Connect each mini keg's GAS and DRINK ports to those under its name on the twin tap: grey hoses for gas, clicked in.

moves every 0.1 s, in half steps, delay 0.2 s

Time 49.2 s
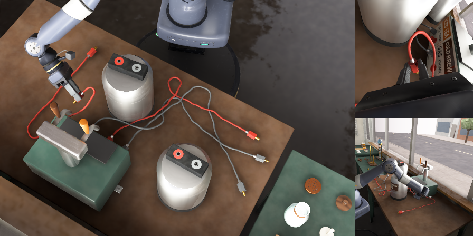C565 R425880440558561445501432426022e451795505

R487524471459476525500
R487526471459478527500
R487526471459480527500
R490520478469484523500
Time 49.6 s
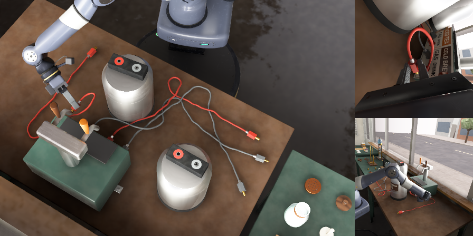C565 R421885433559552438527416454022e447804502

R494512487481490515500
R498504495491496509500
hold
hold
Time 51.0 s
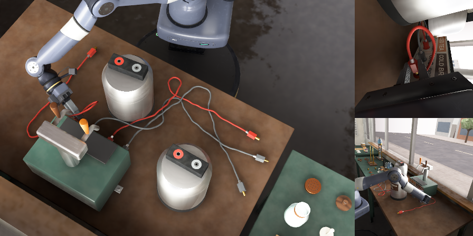C565 R425887424563538432534408481022e445814498

hold
hold
R501498502
hold
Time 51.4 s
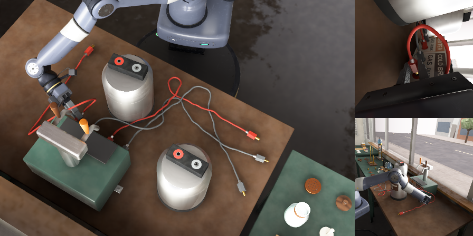C565 R425887423564535431532407482022e445815497

R501498502500496500500
R502498504502492499500
R500500500502492499500
R498498495
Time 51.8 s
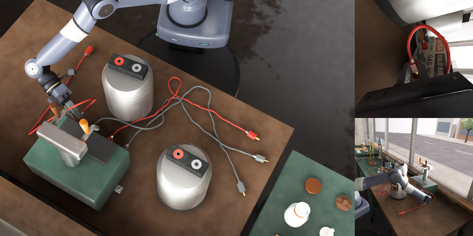C565 R425886423565535433532407482022e445815497

R495498489
R493498485
R494498487498502501500
hold
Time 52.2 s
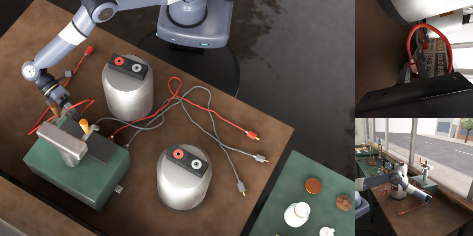C565 R424887422567536435532407483022e444818496

hold
R493498484
R486498473501504502500
R484498470
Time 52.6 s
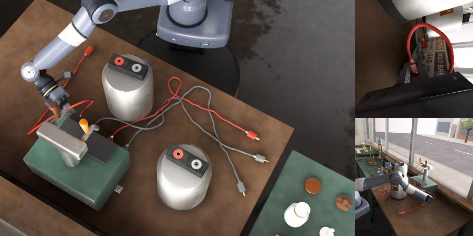C565 R423886421567535435532407483022e444820496

R483498466496506502500
R484498468
hold
hold
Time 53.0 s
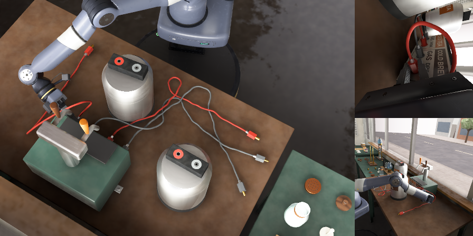C565 R422887418568535436532407482022e444824494

R495498489497506503500
R503498503497504503500
R504498505499502503500
hold
hold
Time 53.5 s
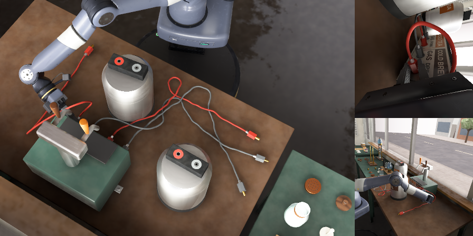C565 R422887418567535435532407483022e444822495

R503496503500500500518
hold
hold
hold
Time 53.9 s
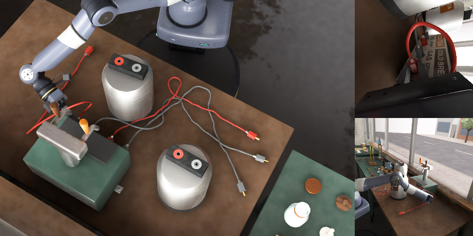C565 R422887418567536434532407483026e444821495

hold
hold
R489492514500500500506
R472484530
R453474547
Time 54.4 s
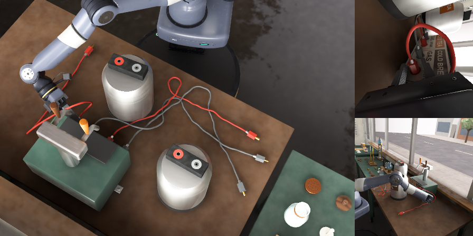C565 R422886419567536434532407483040e444821495

R442466561
R440466573515504493500
R448470576529510487500
R469480564540516482500
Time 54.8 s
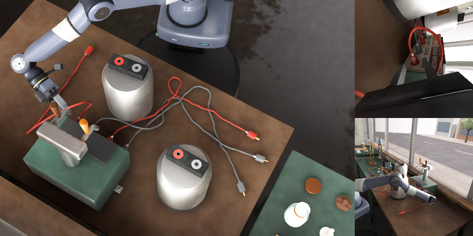C565 R413881428566536434532407482046e440822501

R488488551545518478500
R501496541547520477500
R506498539548522479500
R509500535546522482500
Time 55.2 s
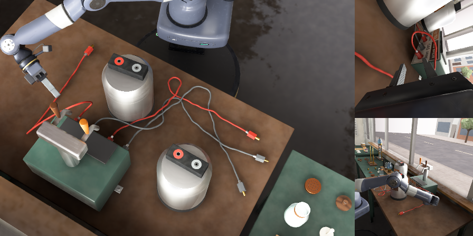C565 R405877442565545439517413455046e438818508

R510500533546524482500
R512502532547526483500
R514502531547526483500
R514502531545528484500
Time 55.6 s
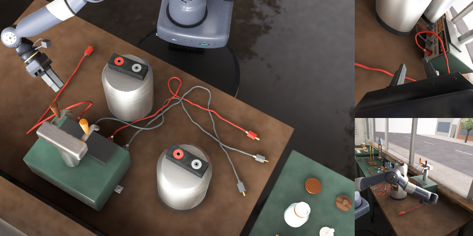C565 R407877450563555445494433426046e441809510

R514502531544530487500
R515500533545530489500
R516502532545532489500
R516502530544534491500
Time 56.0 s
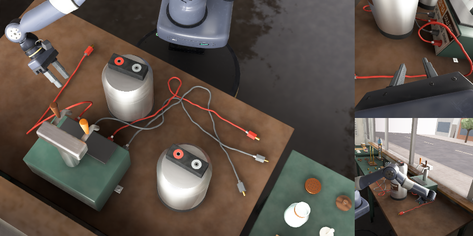C565 R409878457559566453470465411046e444801512

R516502532544534491500
R517502534543534494500
R516502532542536497500
R516500532540538497500
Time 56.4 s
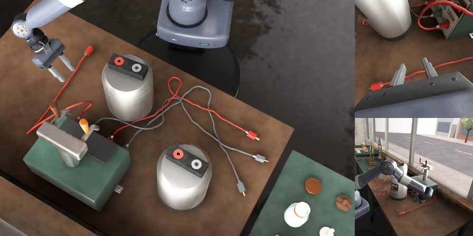C565 R413879464554576463446498416046e449793513

R515500535540538497500
R516500537539540500500
R518502536538540503500
R518500536539540504500
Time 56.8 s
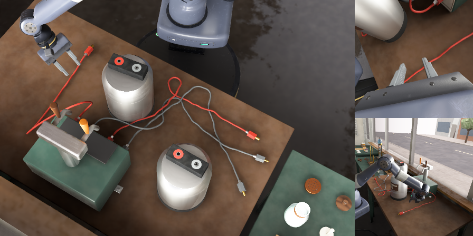C565 R416880471548584474425523438046e454786514

R516500537538542507500
R516500537535542509500
R519500538535542509500
R519498538534544511500
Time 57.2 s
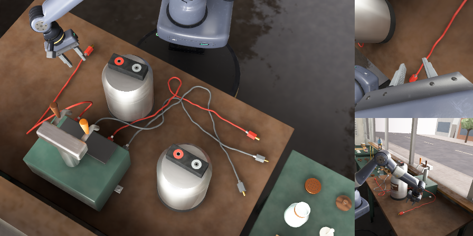C565 R420880479538591487410534473046e460779515

R517498538532544514500
R517498538531544517500
R517498538530544517500
R518496540527544521500
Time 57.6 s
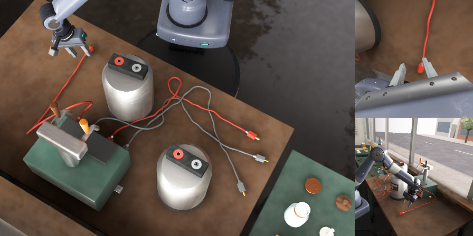C565 R423880487528596500405528512046e467773516

R518496540525542522500
R514496531519534518500
R509498520512522512500
R505500511507510506500
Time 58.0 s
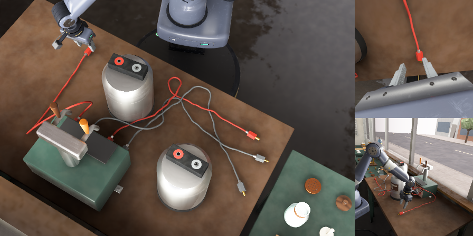C565 R427880496516598513412508547046e474768518

hold
R500498500500500500500
hold
hold
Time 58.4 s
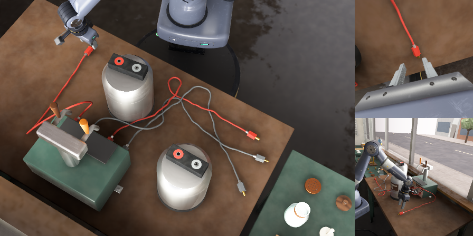C565 R428880499512598517417500556046e476766518

hold
R495522504500496500500
R488544508500494500500
R488552508500492500500
R492548506500492500500
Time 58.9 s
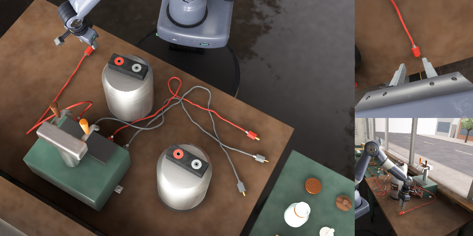C565 R428882499511598517416500555046e475767518

R497546503
R498542501
R500532500
R502520499
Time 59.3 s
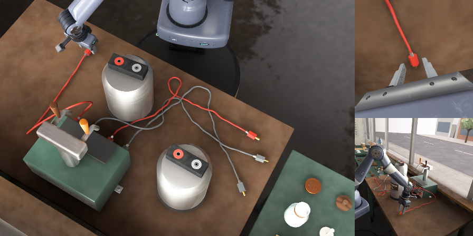C565 R426893500511598518414500551046e468772515

hold
hold
R502504499500500500460
R502504499500500500460
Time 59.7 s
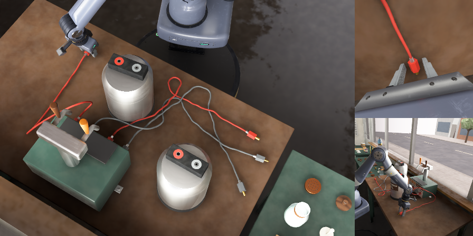C565 R425897500511598518414500551046e466775514

R503504501500500500460
R501504502500500500465
hold
hold
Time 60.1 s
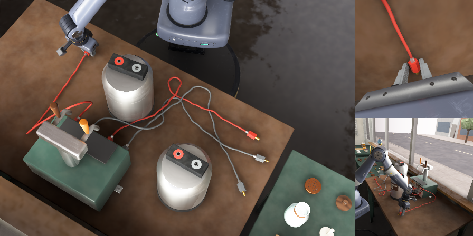C565 R426897500511598518414500551026e466775514

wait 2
R501474502
R502442499
R510406493491496495500
R524388485482492488500
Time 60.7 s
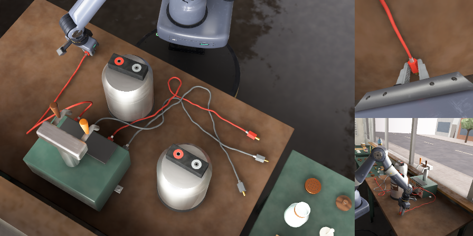C565 R426895500511598518414500551022e467774514

R541392475470486483500
R554410465460482478500
R559422461453478477500
R559432461451476478500
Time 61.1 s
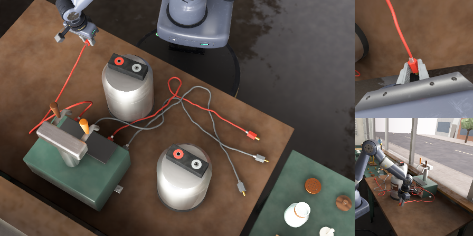C565 R431874496517598506411513545022e479764522

R557438461451476483500
R555438462448476486500
R554440465448476490500
R552440464447476493500
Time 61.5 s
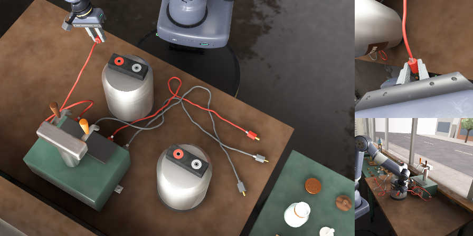C565 R443858488533591476409537520022e488758529

R548442465447478495500
R546442466446480498500
R544440467446482502500
R544440467445482505500
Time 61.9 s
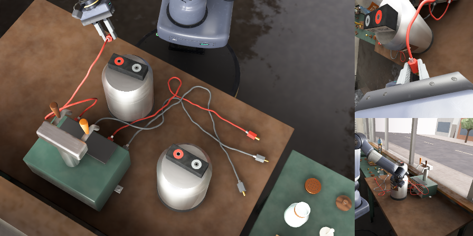C565 R454845480544575450411543487022e495756533

R544440465443484506500
R541442464444488507500
R538444463443492510500
R534448463446494511500
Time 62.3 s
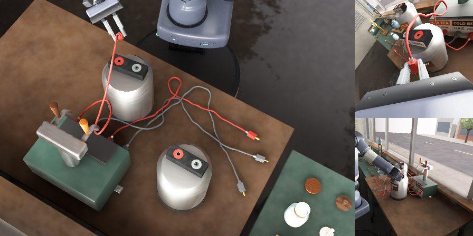C565 R464832472550551429413529460022e500754535

R525460472458498510500
R516474482472500506500
R508486492
hold
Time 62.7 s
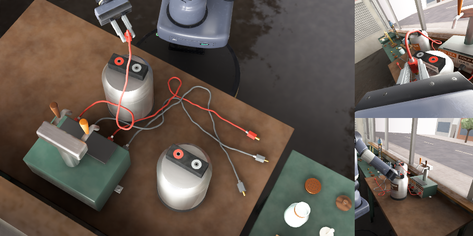C565 R471821465550525417414505450022e503754536

hold
R500500500498500501500
hold
hold
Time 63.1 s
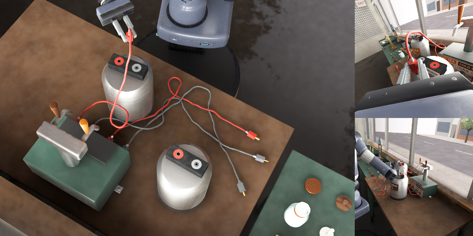C565 R472820464549521416414501450022e503754536

hold
hold
hold
hold
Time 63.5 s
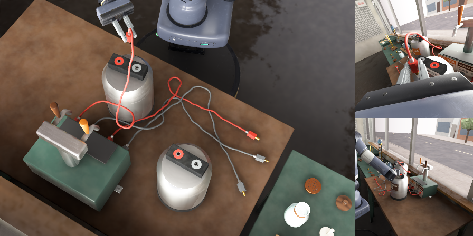C565 R472820464549521415414500450022e503754536

hold
hold
hold
hold
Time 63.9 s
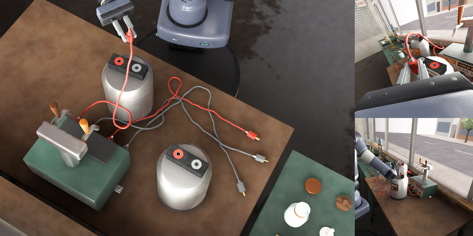C565 R472820464549521415414500450022e503754536

R499500498
R493502484
R484502468
R478504460
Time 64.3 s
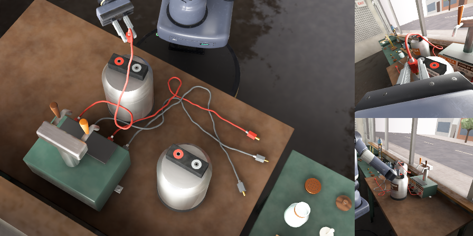C565 R472820463549521415414500450022e503754535

R478506460
R478508460
R478508461502500499500
R483508471
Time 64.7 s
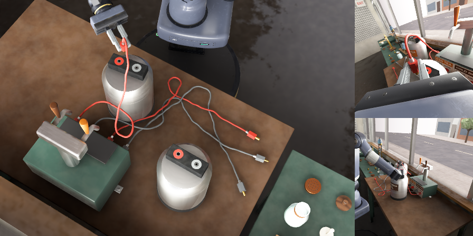C565 R467821455549521416414500449022e497755532

R490510483
R495512494
R497514499
R500516500
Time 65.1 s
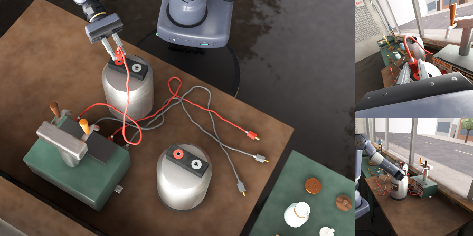C565 R464823449550521416414501449022e492757528

R500516500
R501512502
hold
hold
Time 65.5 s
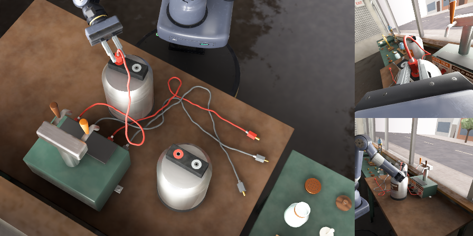C565 R463826449550521416414501450022e490758527

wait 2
R503516501503500501500
R503528501505500502500
R501532502
R501534502507500501500
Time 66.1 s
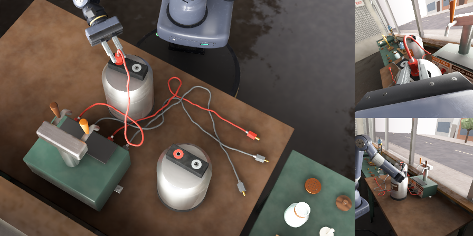C565 R463827449549521416414500450022e489758526

R503532501508500503500
hold
hold
R502532499
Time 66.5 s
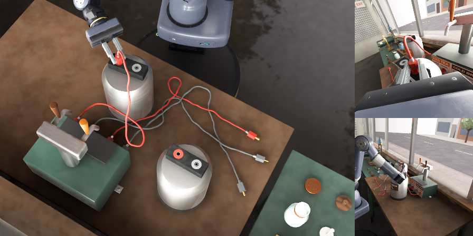C565 R463829449549519415413500450022e488759525

R502530499
R502514499508498503500
R502500499504498500500
R502496499
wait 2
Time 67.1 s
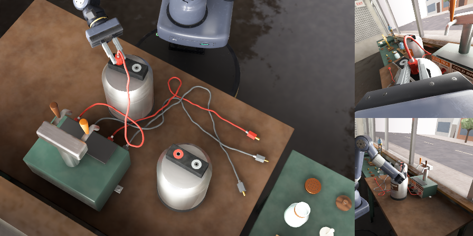C565 R463829449550520415414500449022e488759526

hold
R503496501500500500518
hold
R501500502
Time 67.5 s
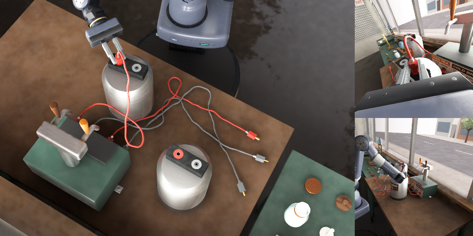C565 R463829449550521416414501449022e489759526

hold
hold
hold
R490496517500500500506
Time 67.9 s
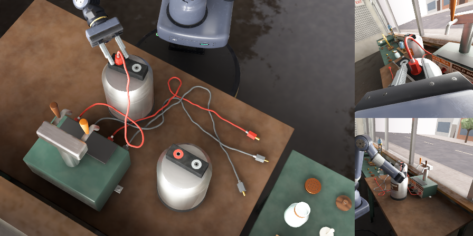C565 R464828449550521416414501449040e489758526

R481490537
R483484560498494510500
R496482574495488522500
R525486566494480536500
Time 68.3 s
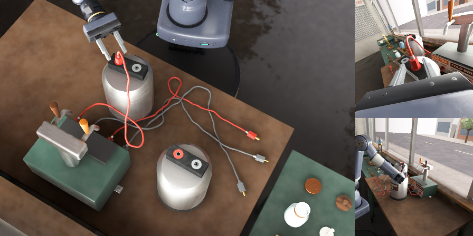C565 R461827454550522416414500449046e489758528

R553496546495470542500
R571504523495464544500
R574510504495462544500
R579514491493462543500
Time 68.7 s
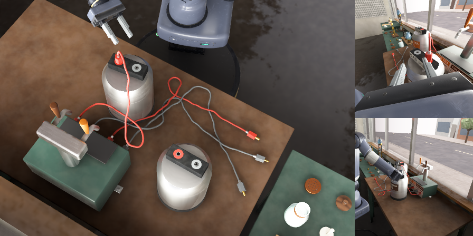C565 R468825467557532424428476435046e496755533

R578518483491460539500
R576520479490458537500
R575520476490458537500
R573520472487458534500
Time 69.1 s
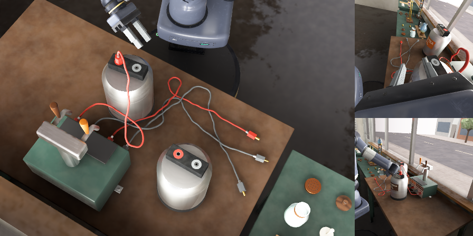C565 R485828464564548440461454421046e506753534

R572520470486456532500
R569520467485456531500
R566522466483456530500
R566524466482456528500
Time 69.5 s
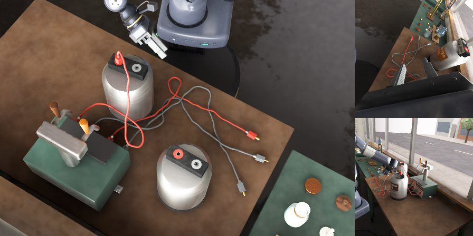C565 R501833458567560457502441420046e511753534

R565524464481454526500
R564524463480454524500
R564526461480454524500
R565528458481452522500
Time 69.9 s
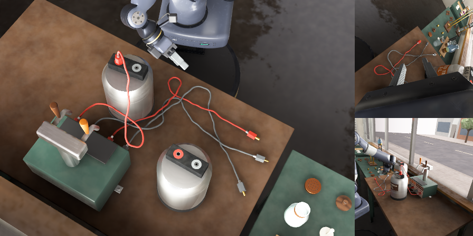C565 R516838450566569471540435436046e512753530

R564530456480452520500
R563532454479452518500
R562532453477452517500
R561534451477452517500
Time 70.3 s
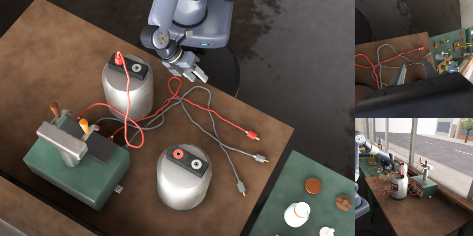C565 R530845441562577484570437466046e513755520

R561534451478452514500
R561536451478450514500
R560538449476450515500
R560536449477452512500
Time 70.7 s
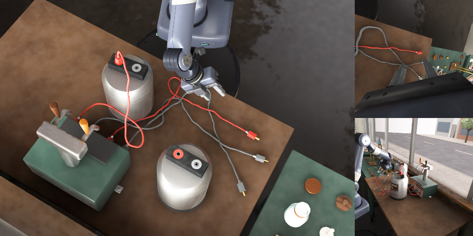C565 R543853430557582493582444506046e516759506

R562536446477452512500
R562538446474452511500
R562538446474452511500
R562538446474452511500
